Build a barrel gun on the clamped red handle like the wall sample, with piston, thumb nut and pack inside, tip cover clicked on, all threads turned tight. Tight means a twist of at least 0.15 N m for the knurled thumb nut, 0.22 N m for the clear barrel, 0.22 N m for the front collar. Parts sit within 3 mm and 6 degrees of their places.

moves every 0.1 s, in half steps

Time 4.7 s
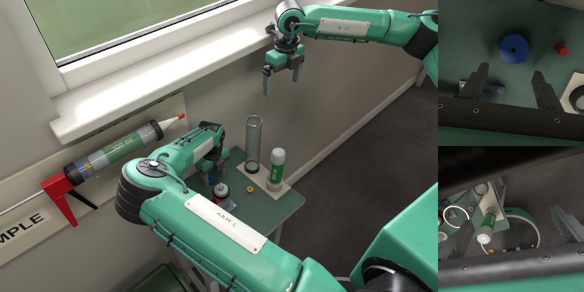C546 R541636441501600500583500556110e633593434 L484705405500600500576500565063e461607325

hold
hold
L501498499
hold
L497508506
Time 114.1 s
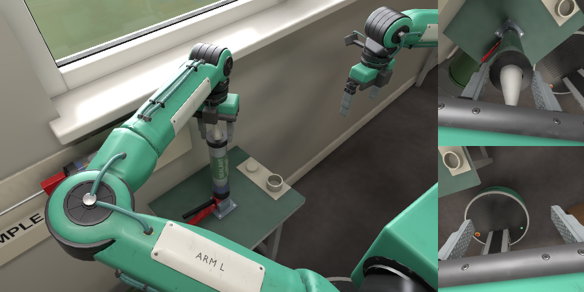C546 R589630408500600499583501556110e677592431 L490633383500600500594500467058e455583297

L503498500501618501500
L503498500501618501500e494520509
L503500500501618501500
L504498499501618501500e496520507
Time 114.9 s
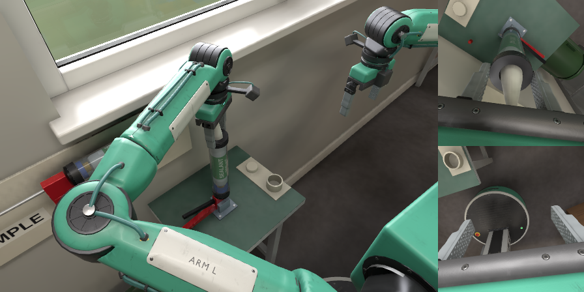C546 R589630408500600499583501556110e678592431 L490633383500600500452500412058e452591300

L503498497500618500500
L503500497500618500500e497520509
L503500497500620500500
L503500497500620500500e499516507
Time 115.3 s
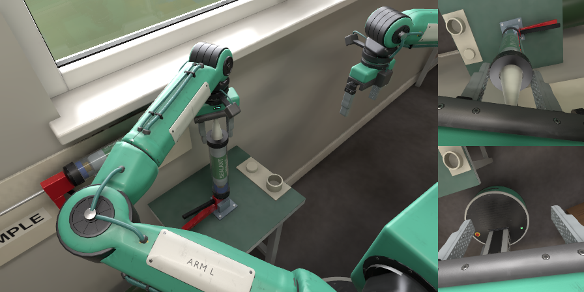C546 R589630408500600499583501556110e678592431 L490633383500600500402500481058e452595301

L503500497500592500500
L501500496500546500500
hold
hold
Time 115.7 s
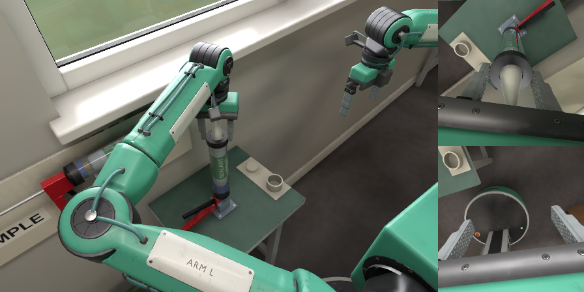C546 R589630408500600499583501556110e678592431 L490633383500600500401500512058e452597301

L501500496500500500513
hold
hold
L501500499
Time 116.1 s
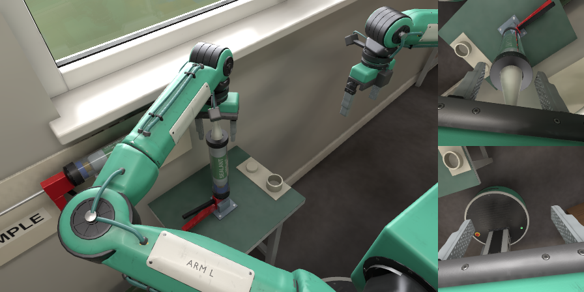C546 R589630408500600499583501556110e678592431 L491633383500600500401500512071e452597301

L501500499500490500500
L501500499500450500500
L500500497500408500500e503484497
L500498497500386500500
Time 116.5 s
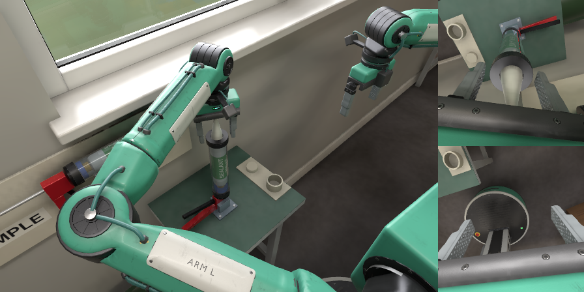C546 R589630408500600499583501556110e677592431 L491633383500600499405500468071e452595301

L500498497500382500500
L501500499501382499500e503486497
L501500499501382499500
L500498497499382499500e504484499
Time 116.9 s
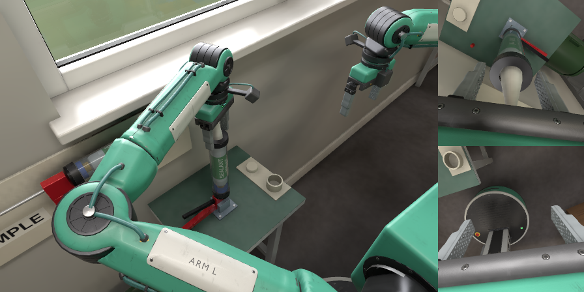C546 R589630408500600499583501556110e677592431 L491633383500600500464500407071e452592300

L500498497499382499500
L500500500500382500500e506480497
L501500499500382500500
L501498499500382500500e507478498
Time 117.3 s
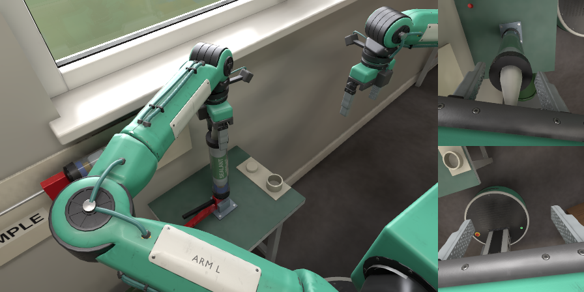C546 R589630408500600499583501556110e677592431 L491633383500600500548500412071e453588299

L501498499500382500500
L500498497499382499500e507480498
L500500497500382497500
L501498499501382499500e508478497
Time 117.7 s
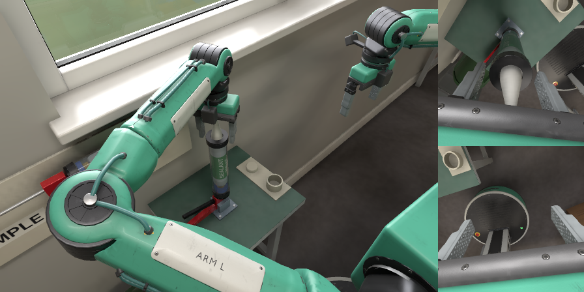C546 R589630408500600499583501556110e677592431 L490633383500600500598500480071e454583298

L501498499500382500500
L501498499500382500500e510476501
L501500499500382500500
L500500497501384499500e510476498
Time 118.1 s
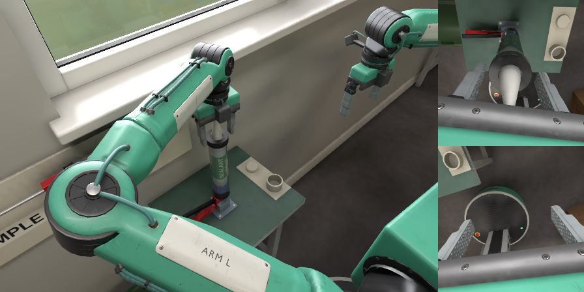C546 R589630408500600499583501556110e677592431 L491633383499600500578500562071e456578297

L500498497500384497500
L500498497500382497500e514474500
L501500499500382500500
L501498499500382500500e516472501
